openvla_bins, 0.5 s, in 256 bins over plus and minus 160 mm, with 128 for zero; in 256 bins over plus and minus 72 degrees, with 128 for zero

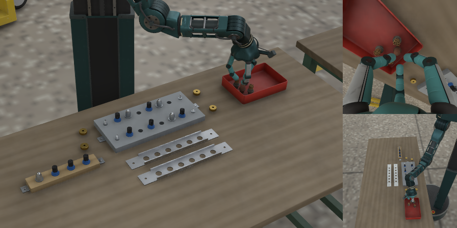R 250 -129 2024, -3 78 63, -74 41 -54, 22, tips 0 -20 152, 16 9 151, -16 9 152. Base. Camera 1229, 4 -78 -63

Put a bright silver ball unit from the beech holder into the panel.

59 155 83 127 144 142 45 128 128 128 128 128 128 128 128 128 128 128 128
